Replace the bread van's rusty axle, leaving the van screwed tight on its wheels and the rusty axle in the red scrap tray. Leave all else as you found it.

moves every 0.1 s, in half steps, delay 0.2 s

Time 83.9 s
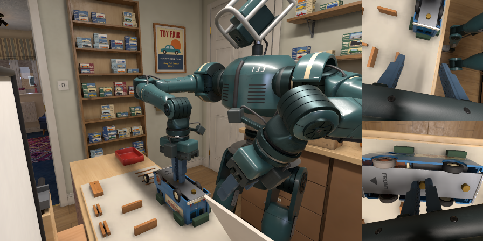C512 R499574390500600500584500445011e464507456 L527555346467582547583501556060e619521331

R500500498500436500500
R500500498500476500500
hold
hold
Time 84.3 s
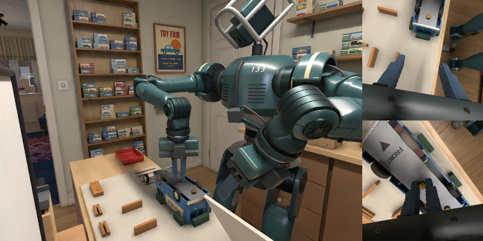C512 R499574390500600500599500511011e464507456 L527555346467582547583501556060e619521331

R500500498500508500510
R500500498500520500509
R500500500500556500500e500492498
R500500502500592500500
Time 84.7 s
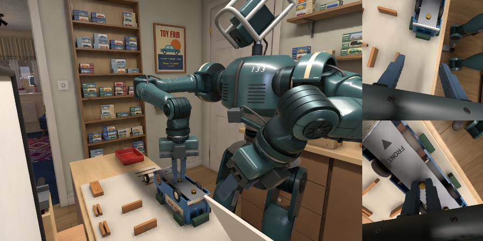C512 R499574390500600500599500512015e464507456 L527555346467582547583501556060e619521331

R500500502500608500500
R500500500498610500500
R500502500500612500500
R500500500500612500500
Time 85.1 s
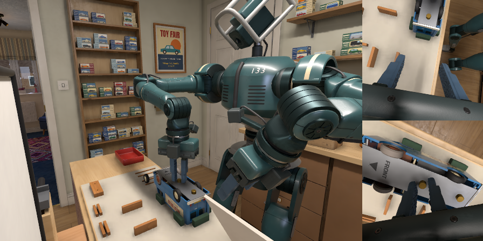C512 R499574390500600500589500455020e464506456 L527555346467582547583501556060e619521331

R500500500500612500500
R500500500500612500500
R500500500500612500500
R500500500500612500500
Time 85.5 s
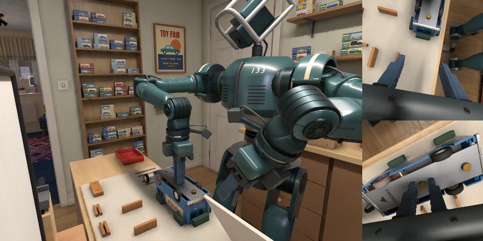C512 R499575390500600500526500404020e464507456 L527555346467582547583501556060e619521331

R500500500500612500500
R500500500500610500500
R500500500500612502500
R500500500500612502500
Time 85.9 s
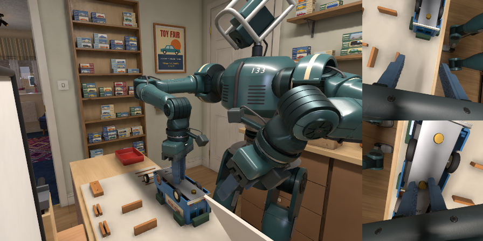C512 R499574390500600500446500416020e464508456 L527555346467582547583501556060e619521331

R500500500498612500500
R500500500498610500500
R500500500500612500500
R502500500500612500500
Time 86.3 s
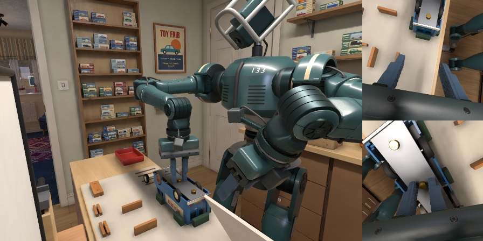C512 R499574390500600500401500484020e464509456 L527555346467582547583501556060e619521331

R500500500500612500500
R500500500500612500500e500496500
R500500500500612500500
R500500500500612500500
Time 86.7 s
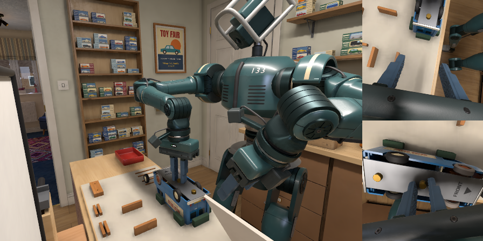C512 R499574390500600500416500554020e464511456 L527555346467582547583501556060e619521331

R500502500500610500500
R500500500500610500500
R500500500500612500500
R500500500500604500480
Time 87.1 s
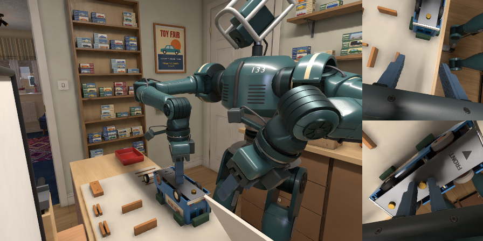C512 R499575390500600500494500600020e464511456 L527555346467582547583501556060e619521331

R500500500500560500500
R500500500500506500500
R500500500500448500500
R500500500500408500500
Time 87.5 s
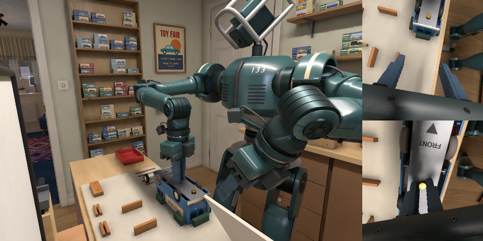C512 R499574390500600500558500581012e464512457 L527555346467582547583501556060e619521331

R500500500500392500500
R500500500500388500500
R500500500500388500500
R500500500500388500500
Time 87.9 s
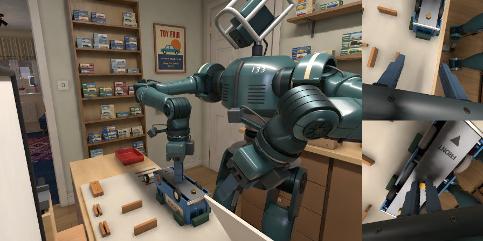C512 R499574390500600500516500599011e464511457 L527555346467582547583501556060e619521331

R500500500500388500500
R500500500500388500500
R500500500500390500500e500488498
R500500500500388500500
